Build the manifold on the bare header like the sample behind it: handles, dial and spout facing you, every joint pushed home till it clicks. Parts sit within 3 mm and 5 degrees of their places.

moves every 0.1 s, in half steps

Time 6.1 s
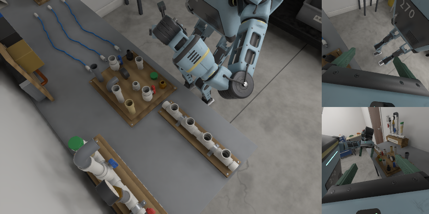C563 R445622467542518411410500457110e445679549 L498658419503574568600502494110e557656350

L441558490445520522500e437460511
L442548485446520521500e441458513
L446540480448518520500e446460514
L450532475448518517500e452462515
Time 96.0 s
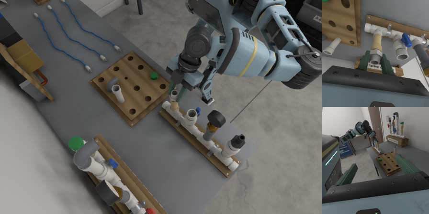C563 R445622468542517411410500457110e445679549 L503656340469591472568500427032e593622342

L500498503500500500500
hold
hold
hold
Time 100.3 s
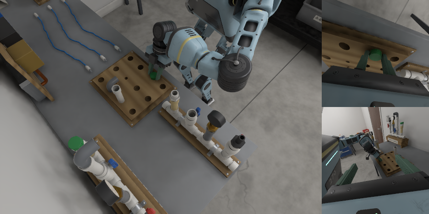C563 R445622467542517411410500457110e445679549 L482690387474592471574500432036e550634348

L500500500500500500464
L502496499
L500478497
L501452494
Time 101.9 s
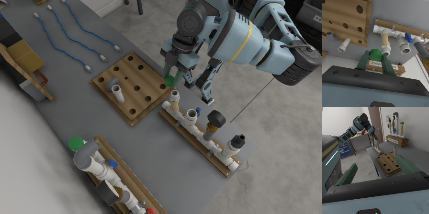C563 R445622467542517411410500457110e445679549 L500644347472592474567500426035e585616342

L525488445
L514504468
L505510487
L501508494
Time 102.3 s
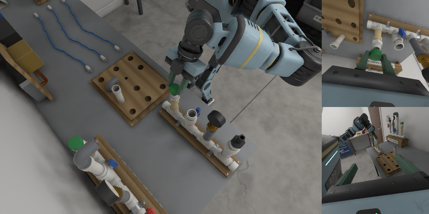C563 R445622467542517411410500457110e445679549 L503644341472592474568500426035e590617342

hold
hold
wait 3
L501508502
L501516502
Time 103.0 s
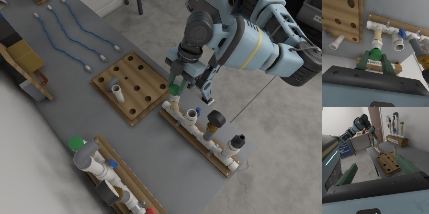C563 R445622467542517411410500457110e445679549 L503646341472592474568500427035e591617342

L501520502
L500518500
L500518500
L500520500
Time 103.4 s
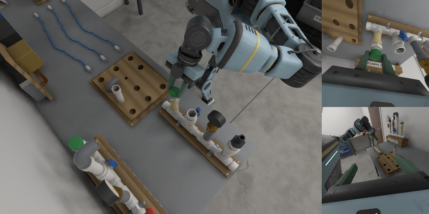C563 R445622467542517411410500457110e445679549 L503650341471592474568500427035e591619342

L500524500502500499500
L500528500503500498500
L500532500504500495500
L500540500505500494500
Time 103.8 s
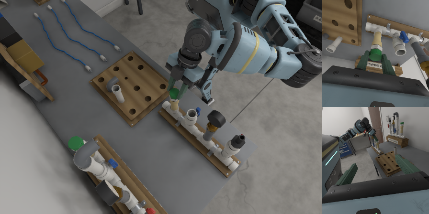C563 R445622468542517411410500457110e445679549 L503651341471592473568500427035e592620342

L502546499507500493500
L502550499
hold
L500540500
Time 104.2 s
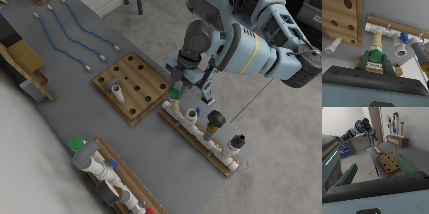C563 R445622468542517411410500457110e445679549 L503652341471592474568500427036e592621342

L500520500504502495500
L501500502500502497500
L501496502500500500500
L501494502
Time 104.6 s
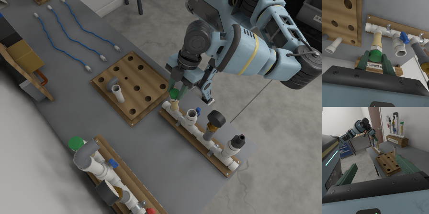C563 R445622467542517411410500457110e445679549 L503652340471592474568500427035e592621342

hold
hold
L500500500
hold
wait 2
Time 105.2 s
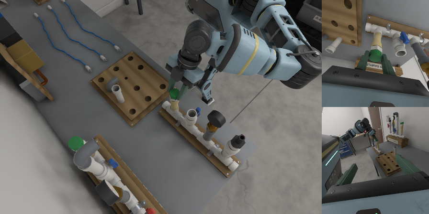C563 R445622467542517411410500457110e445679549 L503652340471592474568500427035e592621342

L501500502500500500518
hold
hold
L500500500
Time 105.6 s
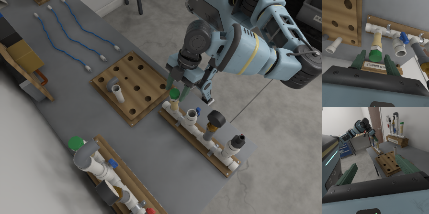C563 R445622467542517411410500457110e445679549 L503652341471592474568500427053e592621342

L500498500
L496476505
L489450513
L457452526
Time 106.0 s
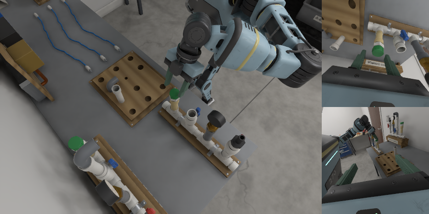C563 R445622467542517411410500457110e445679549 L501645342471592474568500427053e590619341

L420474533498500501500
L398498536
L391512537497500502503
L394522537e400496518
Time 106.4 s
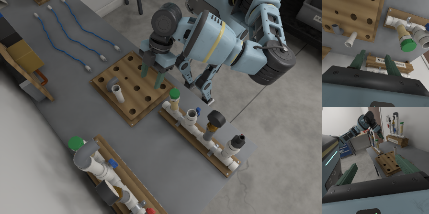C563 R445622467542518411410500457110e445679549 L479645350471592473568500427056e569616343

L397526535495500504500e406498523
L396530530496500505500e411506527
L398538529498502504500e410512533
L406548523498502504500e418516534
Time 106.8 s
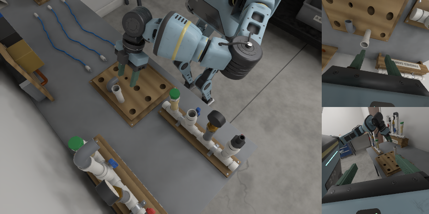C563 R445622467542518411410500457110e445679549 L458652357469591471568500426056e549617348

L414558517
L441554508
L468544501498500501500
L489528495
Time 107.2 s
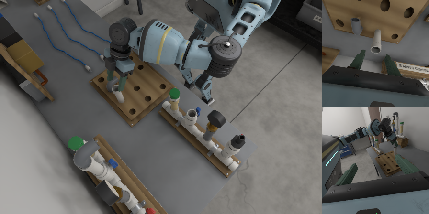C563 R445622467542518411410500457110e445679549 L447663358468590470568499426056e538621354

L498514497
hold
L500502500
hold
hold
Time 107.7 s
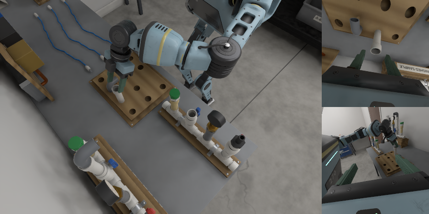C563 R445622467542517411410500457110e445679549 L447664358468590470568500426056e538622354

L495524496
L491546494500500500492
L491550494
L494534495500500500494
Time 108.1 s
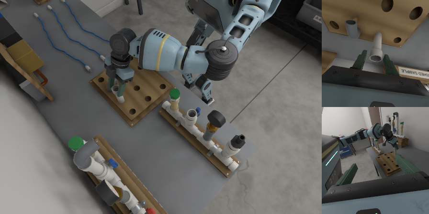C563 R445622467542517411410500457110e445679549 L445672357468590470568500426048e537626354

L496520495
L498510497
hold
hold
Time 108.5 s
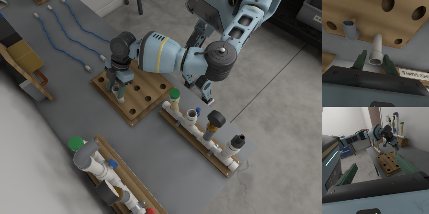C563 R445622467542517411410500457110e445679549 L445674357468590470568500426048e537627354

L500500500500500500460
L500500500500500500460
L500500500500500500466
hold
L500496500
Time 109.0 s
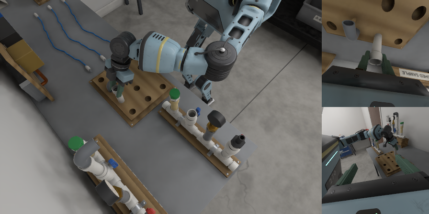C563 R445622467542517411410500457110e445679549 L445674357468590470568500426033e537627354

L500476500
L503450500
L510422497
L520406490
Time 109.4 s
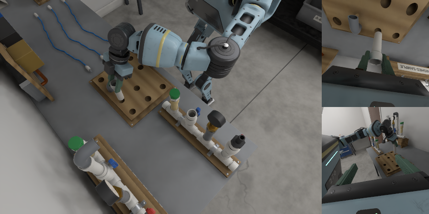C563 R445622467542517411410500457110e445679549 L446662356468590470568500426033e537623354

L536402482
L552412477
L567424469
L573432465
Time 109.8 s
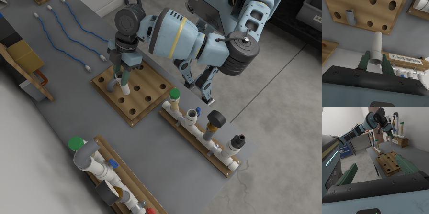C563 R445622467542517411410500457110e445679549 L458644351468590470567500426033e546614350

L579440463
L584444462
L585450461
L585452461
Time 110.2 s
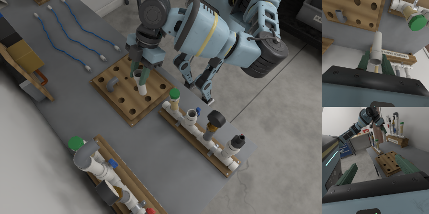C563 R445622467542517411410500457110e445679549 L476632342468590470567500426033e562610345

L588456459
L588460459
L590466457
L592470456
